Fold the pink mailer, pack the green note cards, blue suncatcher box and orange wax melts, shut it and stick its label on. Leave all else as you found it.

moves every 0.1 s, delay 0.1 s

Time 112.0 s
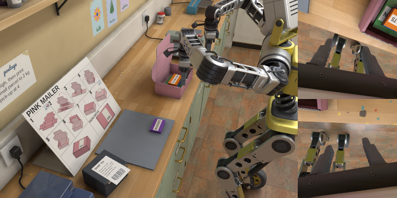C537 R577680596498600496522504598060e635626644 L538679524503600505511495599060e553625449

R482488511489537500494 L475485492511468490494
R482489512489537499500 L475485493510468489500
R482489511488537498496e506499502 L474486495509468487495
R481489512487537497500e505498501 L470488500509469485500
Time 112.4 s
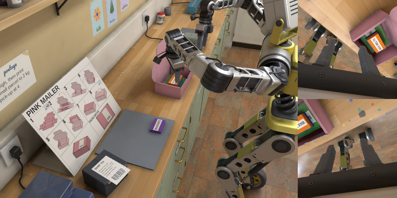C537 R571676600494599484564516575052e636627645 L528673521510597522468482593049e555626444

R479489513487536496496 L467491505508470484497
R477490513486535494500 L462495513506470483500
R473492512485535493497 L459500521505471482500
R465495513484534492500 L462508526505474483500
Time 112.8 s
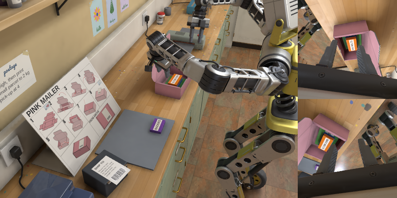C537 R560670606487594468596521520041e636627645 L512669524520589542422488562041e550629452

R457498514483533491500 L470515528504479485500
R451503514482531490500 L486525526502488491500
R451510510483527491500e463511482 L502532524501496498495e494510511
R465523496489516494500 L508531520
